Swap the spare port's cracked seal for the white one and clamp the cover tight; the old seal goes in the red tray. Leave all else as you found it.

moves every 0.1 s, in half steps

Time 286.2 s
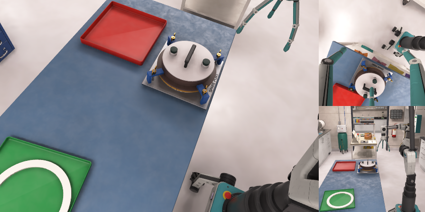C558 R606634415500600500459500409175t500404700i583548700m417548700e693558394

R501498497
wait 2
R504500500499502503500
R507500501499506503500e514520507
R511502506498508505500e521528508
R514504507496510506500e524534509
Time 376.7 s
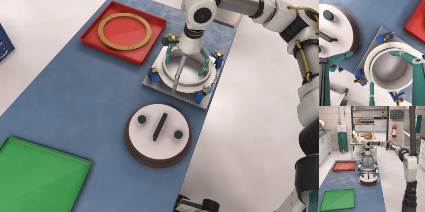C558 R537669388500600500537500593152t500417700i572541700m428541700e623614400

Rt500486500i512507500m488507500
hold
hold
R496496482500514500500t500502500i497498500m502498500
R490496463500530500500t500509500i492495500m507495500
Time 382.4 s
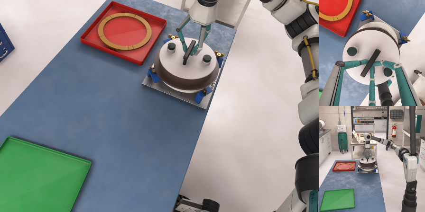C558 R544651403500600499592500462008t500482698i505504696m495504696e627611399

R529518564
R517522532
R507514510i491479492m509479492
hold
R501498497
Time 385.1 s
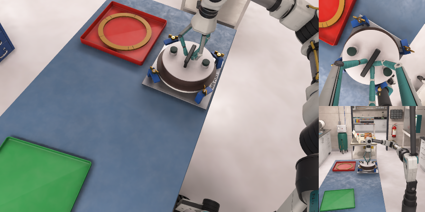C558 R548666411498600503592503461014t500478699i507506697m493506697e636613397

R498448495t500494500i515507502m485507502
R466446489500496500500t500497500
R428458482497494499500t500501501e418494517
R383478474497490497500t500502501i502501501m498501501e379490519
R356496468497490497500i501500501
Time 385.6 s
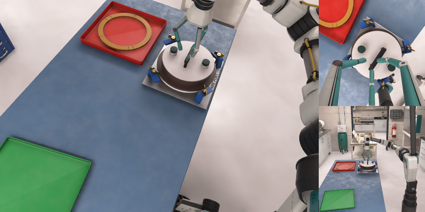C558 R540659409498600502593503464038t500474700i522513699m478513699e626612399

R344518465498488496500t500501500
R344536465499488498500
R358548467499490498500
R378550472497492499500
R413546478498494501500
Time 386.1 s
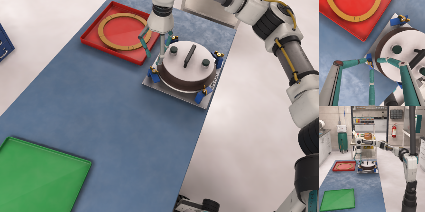C558 R511665403501600500596499471038t500475700i522513699m478512699e597612399

R448542486
R474530492
hold
hold
hold
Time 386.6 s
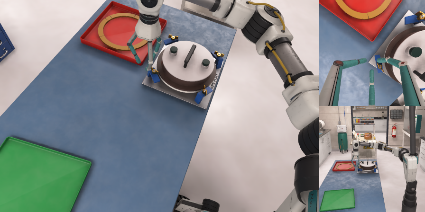C558 R503671402500600500596500472038t500475700i522513699m478512699e591614398

hold
R501526497
R501556497
R501578497
R502578495500498500500
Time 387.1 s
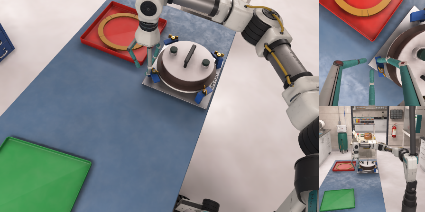C558 R503680402500600499596500472038t500475700i522513699m478512699e592617398

R512558482500480500500
R518534466501456502500
R521514460501416502500e521504504
R520504461500382500500e517498503
R519500465500358500500i497503500e514496502
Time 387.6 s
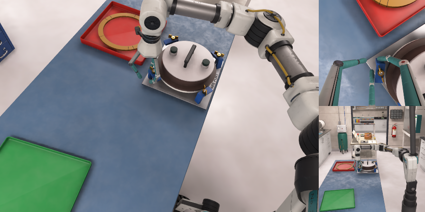C558 R506686397500600500599500517041t500475700i528511700m478512699e595619399

R518496468500348500500i494503500e514498502
R520488471500344500500i492503499e514496502
R522476477500342500500i491502499
R525466482500340500500i490501498
R522462486500352500500i490501498
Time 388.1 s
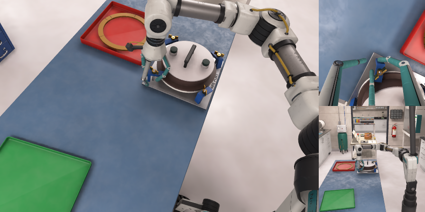C558 R509684393500600500544500590040t500475700i525514700m478512699e599618400

R509468481500424500500i491500498
R491470475499504498500
R484444479499542498500
R490414492499546498500
R513424534500564500500i503499501
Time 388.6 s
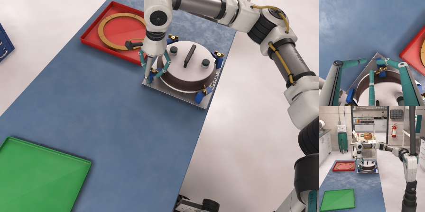C558 R509675390500600500528500596035t500475700i516514698m478512699e597616399

R532460571500588500500i505499501e535484504
R533502569500582500500i505499501
R520524539
R506528508
R500522496
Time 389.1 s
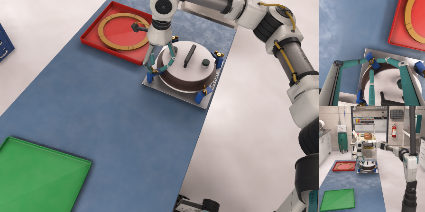C558 R513674399500600499565500576037t500475700i521512699m478512699e601614400

hold
hold
hold
hold
R496502495500506500500t500503500i498499500m502499500
R493506494500518500500t500504499i495497499m505498499
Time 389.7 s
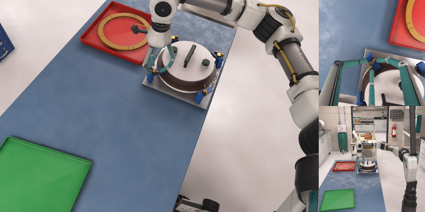C558 R513675399500600500566500575034t500476700i520512699m479512699e601615400

R493506494500552500500t500514495i482490494m517490494
R497504497500588500500t500501500i499499500m501500500
R500500500500618500500t500509498i490494497m511492497
R501498497500632500500t500495503i508504503m494500503
R501498497500638500500m492499503
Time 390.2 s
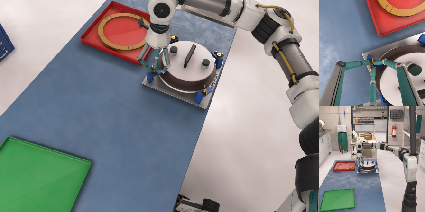C558 R512676399500600499598500522020t500483699i513508698m488512699e600616400

R502496499502638499500m490499503
R504498498502638499500t500498500m491497501e503498501
R503496497502638499500m493496501
R503496497500640500500m494496500
R503492497500630500500m495496500
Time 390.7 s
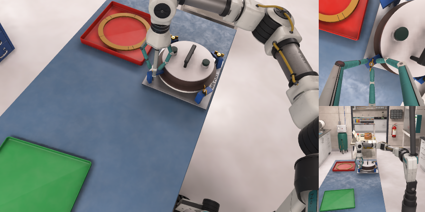C558 R513676399500600500576500435030t500479699i518511700m481512700e601616400

R503474497500580500500
R501454502501524502500
R502450530501504502500m498495500
R508460567501516502500m501494499
R521476609500544500500m504500499
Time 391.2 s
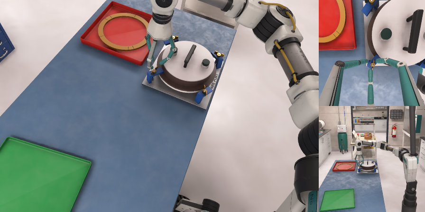C558 R513670404500600500557500418031t500479699i518511700m477508700e601614400

R532486639500564500500m505502499
R546492657500576500500
R557494661502582499500m502501500e509492500
R571494659502586499500e515486500
R583494651502586499500e513488501
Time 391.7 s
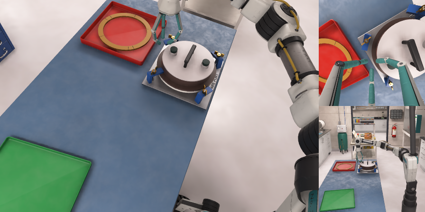C558 R522669435500600499509499400029t500479699i518511700m482510699e603613400

R588494633502582499500
R588496612502572499500
R568506579502554499500
R546516549503534501500
R526516523504518498500
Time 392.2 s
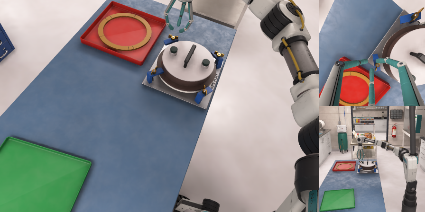C558 R536670454500600499469499405029t500479699i518511700m482510699e607612400

hold
hold
hold
R501498497501500502500
hold
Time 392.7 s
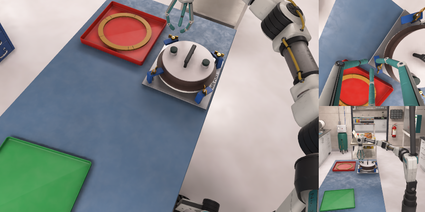C558 R537671455500600500466500406029t500479699i518511700m482510699e607612400

hold
R500496496500500500500
R500500496t500497500i502501500m498502500
R498526496500498500500t500495500i504502500m496503500
R497556497t500496500
R497576497m498501500
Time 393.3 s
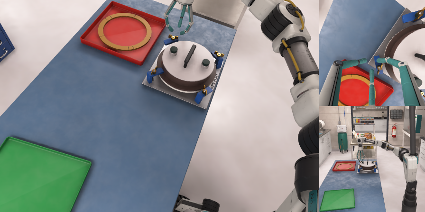C558 R536674455500600500467500406037t500475699i522512700m478513700e608613400

R497578497500496500500
R484556490500480500500
R469534481500454500500
R462514478500414500500
R462504478501378502500
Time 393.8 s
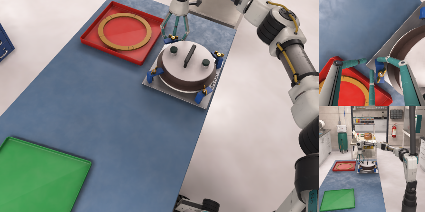C558 R533686453501600500486500401039t500474699i525511700m478513700e605617400

R468498482501356502500i497502500
R471496480501350502500i494502499
R476492480500364500500i493503499
R483486481500386500500i491503499
R487482482500404500500i490502499
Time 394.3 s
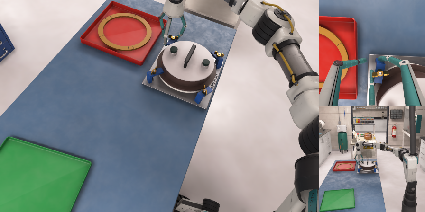C558 R528686451501600500570500429041t500474699i527513700m478512700e602617400

R490478483501412502500i489501498
R494476481501416502500i489501498
R495474480498416501500i489501498
R497474479500416500500e494492501
R496474482500426500500i490501498e489490500
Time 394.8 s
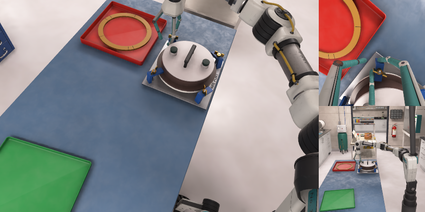C558 R526683449500600500598500479039t500474699i524513700m478513700e602617400

R489478496500480500500i490501498e477490497
R483474512500538500500
R484444514500556500500
R494414507500550500500
R536422493500564500500i499500500
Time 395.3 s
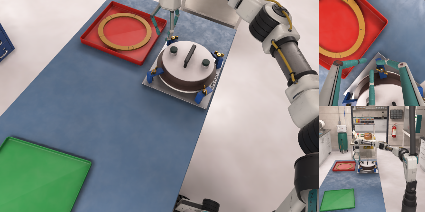C558 R523675450500600500596500473034t500474699i514514698m478512699e598613399

R572460481500588500500i506499501
R569502482500582500500i507499501
R541524488i506499501
R510526493
R498522496
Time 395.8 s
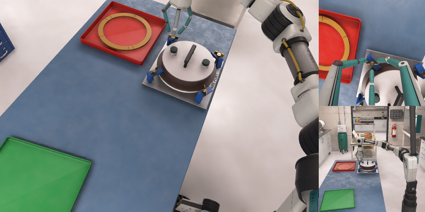C558 R532673448500600500577500436037t500474699i521512699m478513699e608613400

R498510496500502500500
hold
hold
hold
hold
R500502489500506500500t500503500i498499500m502499500
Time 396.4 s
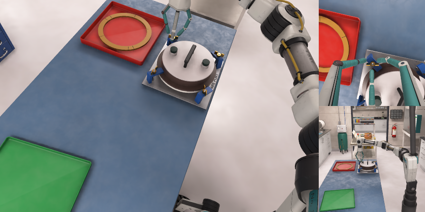C558 R532675448500600500576500436038t500474699i522512699m478513699e608614400

R498506486500518500500t500503499i496498499m504498499
R498506486500554500500t500513496i483490494m517490494
R499502492500594500500t500501500i499499500m501500500
R500498496500624500500t500510498i487493496m512493497
R499496498500638500500t500496502i503506502m493504503
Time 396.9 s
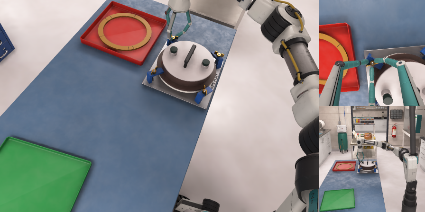C558 R532676447500600500554500416021t500482698i517505698m487508697e608615400

R501496497500644500500i502508502
R499496498500646500500i503510503e491498500
R503496497500646500500t500498501i502510502
R503496497500646500500i500509502
R503496497500646500500i499508501
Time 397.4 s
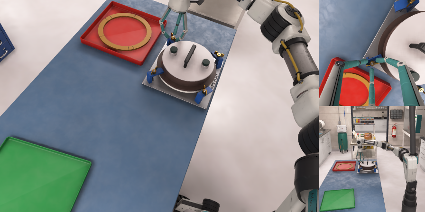C558 R532676447500600500453500412030t500479700i520510700m482510699e608614400

R503496497500648500500
R503496497500648500500i498505500
R502492495500636500500i498504500
R502472495501584502500i497504499
R506454495501522502500i497503499
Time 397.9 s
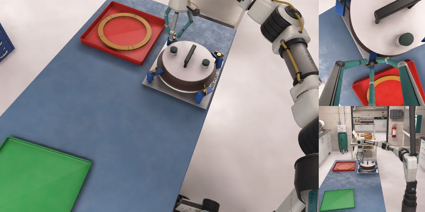C558 R532676447501600500401501483031t500479700i521514701m482510699e608615400

R534450493501468502500i495501499
R573460487500438500500i497497499
R616478476500414500500i500496500
R645486466500398500500i501496500
R662492451500384500500
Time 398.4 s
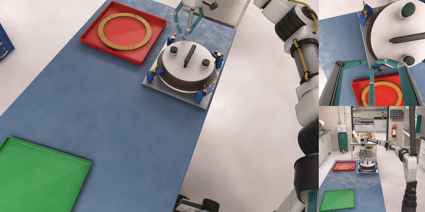C558 R546669445500600501414500448029t500479700i518512700m482510699e623614400

R665492439499376498500
R661492423499372498500
R654494413499372498500e657496438
R639494409497378499500e640500435
R618496412497392499500
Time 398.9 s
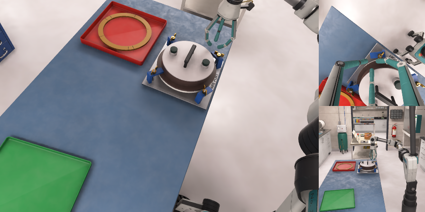C558 R577668431500600501481501402029t500479700i518511700m482510699e656613390

R584508429497418499500
R555518451497446499500
R527518472
hold
hold
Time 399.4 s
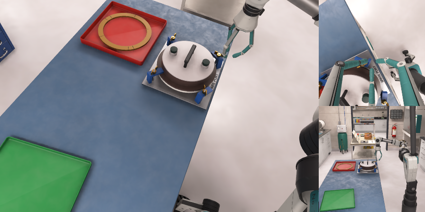C558 R589671422500600500519500402029t500479700i518511700m482510699e668613383

R503500497
hold
hold
R500526496500502500500t500497500i503501500m497502501
R500556496500504500500t500495500i504502500m496502501
R502578495500506500500t500496500m496502500
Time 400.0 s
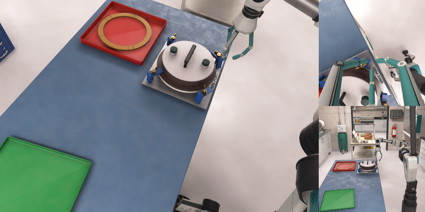C558 R589674422500600500519500402034t500476700i520512700m480512700e668613382

R500578500500500500500e502506499
R493558514501482502500
R486534528501458502500
R485514535503424501500
R486504533502398499500
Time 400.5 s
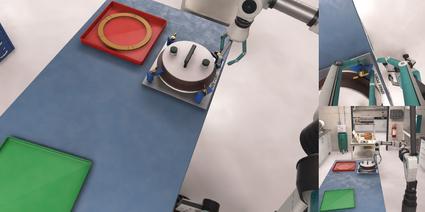C558 R587686425500600499534499406039t500474700i522513700m478515700e667613384

R488500527502380499500m500498500e480502513
R490498522500374500500e478508514
R487494519501372502500m502496500
R486490517501372502500
R484482514501370502500m502495500
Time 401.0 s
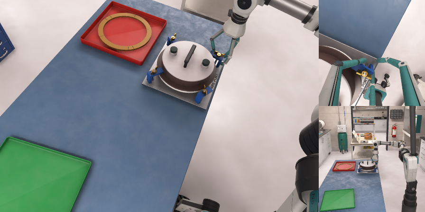C558 R585686430500600499592500462040t500474700i522513700m477516700e663614386

R481474511500368500500m502494499
R478468505500366500500m502493499
R482466504500378500500m502493498e478504514
R496472511501444502500
R512470517501514502500m503493498
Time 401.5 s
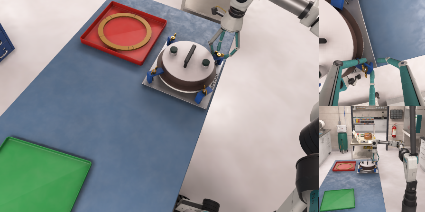C558 R582681433500600500591500540039t500473700i522513700m477514700e659614388

R517442514501546502500
R512414501500540500500t500502499
R490426458500522500500t500501500m500499500
R473462420501512497500m499503501
R475502426m498504501e504508498
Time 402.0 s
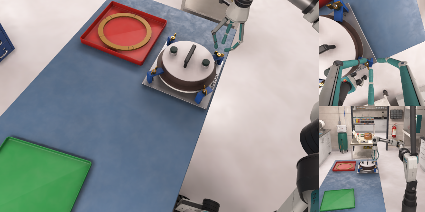C558 R582670430500600500598500520036t500475700i522513700m479509699e660613388

R487522456e502508499
R496526486m499502500e502508499
R502522499498500501500e502504499
Re500502500
hold
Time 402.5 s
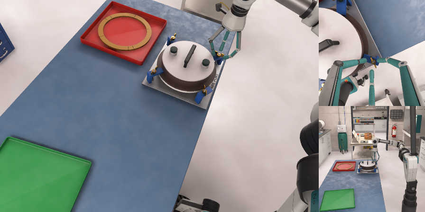C558 R580675425500600500598500518038t500475700i522513700m478513699e660614388

hold
hold
R504502500500506500500t500503500i497498500m502499500
R508506503500518500500t500504499i495497499m504498499
R508506503500558500500t500514496i483490494m517490495
R506504499500600500500t500502500i499499500m502499500
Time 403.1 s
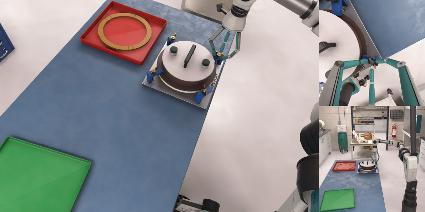C558 R581676426500600500599500514029t500479699i518510699m481511699e661614387

R503500497501634502500t500508498i490494497m509495497
R500498496502650499500t500494502i508504503m493504503
R500496496502656499500t500495502e498504501
R500498496500658500500t500494502i508505503
R499498498500660500500t500495502i503502501
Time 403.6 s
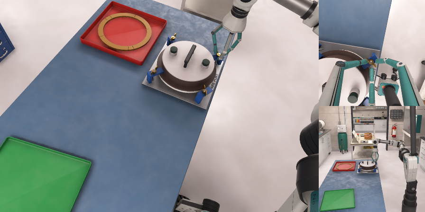C558 R581676425500600500573500432026t500481699i517509699m483510699e661614387

R499498498500660500500t500496501
R499496498500660500500
R499494498500648500500e496500502
R502474499500592500500t500499500
R501454493500528500500t500500499
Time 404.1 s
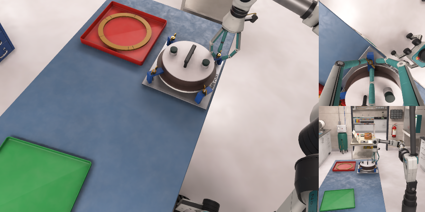C558 R580676426499600500472500404031t500476701i519511700m482510699e661613387

R500450465499474498500t500501499
R491458427500448500500t500503499
R481476386502428499500t500502500e510502493
R470486356500416500500e509508496
R460490338500404500500
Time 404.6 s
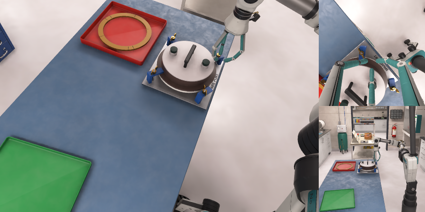C558 R578669412500600500502500400029t500479700i519511700m482510699e662614386

R450492334500398500500
R439494335499394498500
R432496340499396498500
R428496355497402499500
R432498373497412499500
